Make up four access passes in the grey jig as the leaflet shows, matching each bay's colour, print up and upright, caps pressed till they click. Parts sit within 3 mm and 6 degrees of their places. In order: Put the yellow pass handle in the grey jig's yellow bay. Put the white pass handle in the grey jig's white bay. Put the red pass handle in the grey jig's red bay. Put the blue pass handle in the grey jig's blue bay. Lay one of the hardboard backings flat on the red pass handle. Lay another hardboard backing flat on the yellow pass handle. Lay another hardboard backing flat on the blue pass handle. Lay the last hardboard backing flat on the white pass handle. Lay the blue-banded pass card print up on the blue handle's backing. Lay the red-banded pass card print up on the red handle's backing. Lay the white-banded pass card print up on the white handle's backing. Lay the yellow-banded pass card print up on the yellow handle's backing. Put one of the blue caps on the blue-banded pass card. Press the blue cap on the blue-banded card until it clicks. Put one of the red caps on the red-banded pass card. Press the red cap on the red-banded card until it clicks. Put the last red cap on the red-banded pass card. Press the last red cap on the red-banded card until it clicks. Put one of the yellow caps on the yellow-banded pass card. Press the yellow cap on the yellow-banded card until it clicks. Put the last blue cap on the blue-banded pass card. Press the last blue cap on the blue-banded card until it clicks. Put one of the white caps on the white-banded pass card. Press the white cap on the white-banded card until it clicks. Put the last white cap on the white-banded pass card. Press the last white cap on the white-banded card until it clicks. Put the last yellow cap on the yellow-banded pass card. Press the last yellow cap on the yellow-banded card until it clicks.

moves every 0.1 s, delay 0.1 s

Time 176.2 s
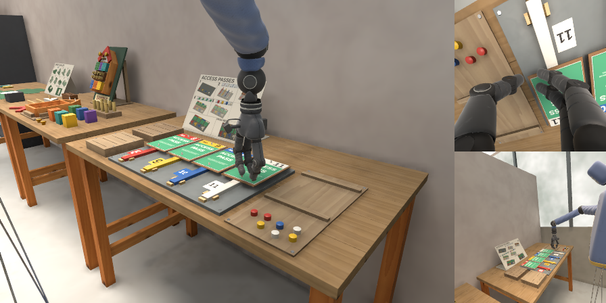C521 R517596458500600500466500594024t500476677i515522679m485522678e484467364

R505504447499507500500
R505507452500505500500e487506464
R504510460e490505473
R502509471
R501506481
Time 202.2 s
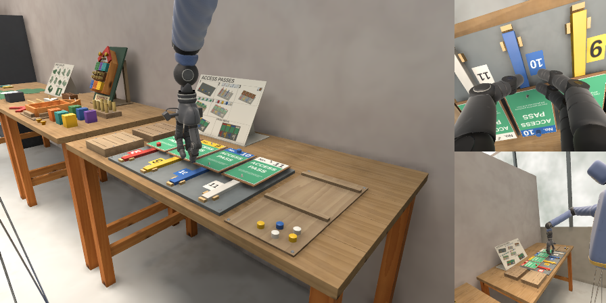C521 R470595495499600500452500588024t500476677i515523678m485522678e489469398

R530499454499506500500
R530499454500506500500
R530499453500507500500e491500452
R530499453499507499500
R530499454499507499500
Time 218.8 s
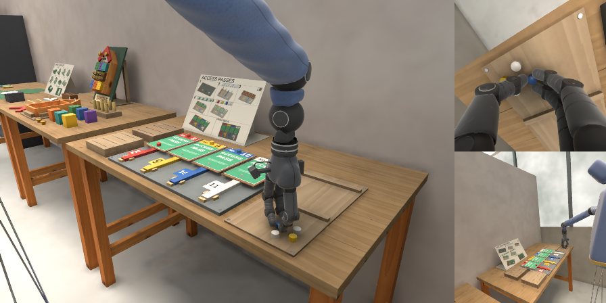C521 R533609417500600500474501596006t500484676i515513678m485513678e475473339

R498483501
R495476505
R491474512
R483477524500498501500
R476482534499496501500
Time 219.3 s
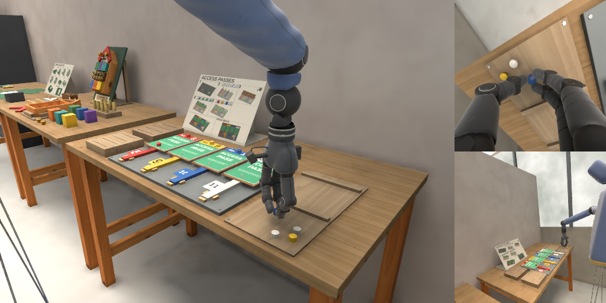C521 R530600420501600500473500596006t500484676i515513678m485513677e474471337

R471490541499494500500
R469495546500491500500e512494527
R467498547500490501500e514493533
R467498548500489501500e513496533
R467499547500489500500e513499534
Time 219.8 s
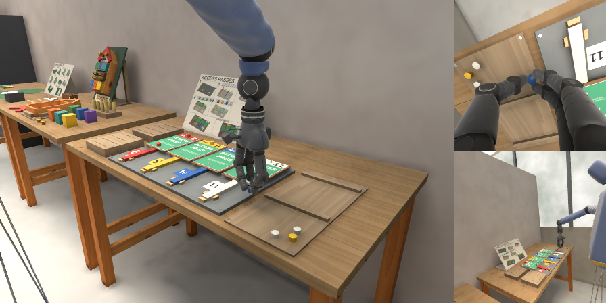C521 R514596443500600499459501591006t500484676i515513678m485513677e480468349

R467499546500489500500e512500535
R467497547501489501500e511499536
R467500546501490501500e510501540
R467497547501490500500
R467498548500489500500
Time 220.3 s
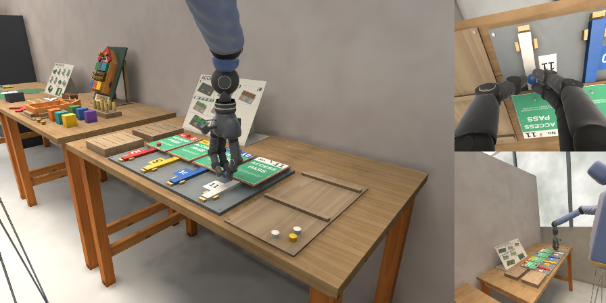C521 R497596468500600499442501581006t500484676i515513678m485513677e486467369

R466500547500489501500
R468499546501490501500e505500546
R470499542501492500500
R474500537501494500500
R480501528
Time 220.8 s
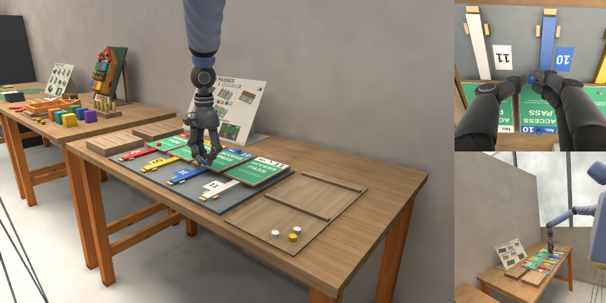C521 R481597493500600499428501570006t500484676i515513678m485513677e489467393

R487502518500499500500
R493501508
hold
R498498500501500500500
hold
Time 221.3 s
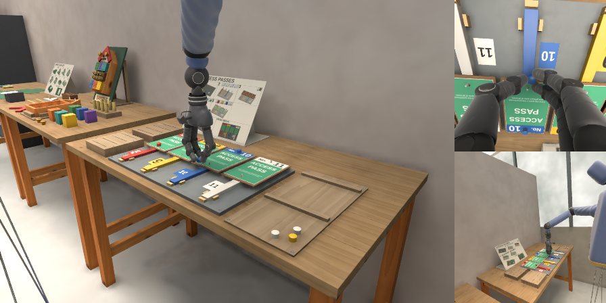C521 R476598499500600499427500568006t500484676i515513678m485513677e489468402

hold
hold
R505500504
R511501508
R514501511
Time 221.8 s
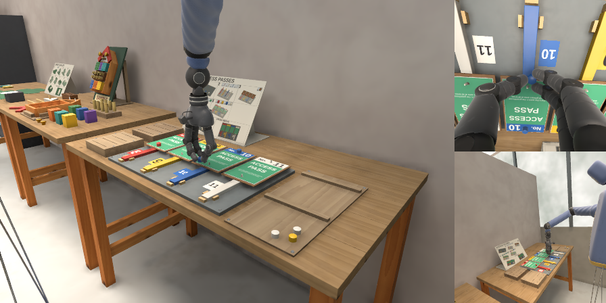C521 R479598501500600500427500568006t500484676i515513678m485513677e489469403

R515501511e500499511
R511501508e499500511
R506502505
R501504501
R500502501
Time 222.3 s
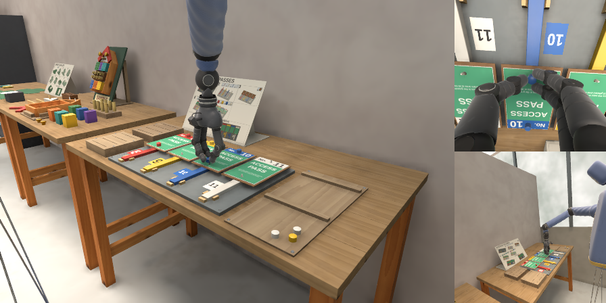C521 R484600505500600500427500568006t500484676i515513678m485513677e489469407

R499505500
R498504500
R498502500
hold
hold
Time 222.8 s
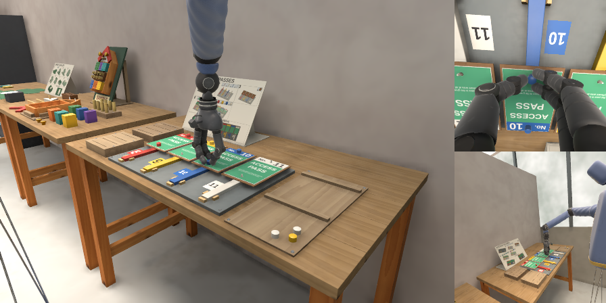C521 R484602505500600500427500568006t500484676i515513678m485513677e489470407

hold
Rt500504499i500497499m500498500
R499499500t500501500i500499500m500499500
Rt500498500i500502500m500502500
R499496500t500497500i500503500m500503500
R498490501i500503500
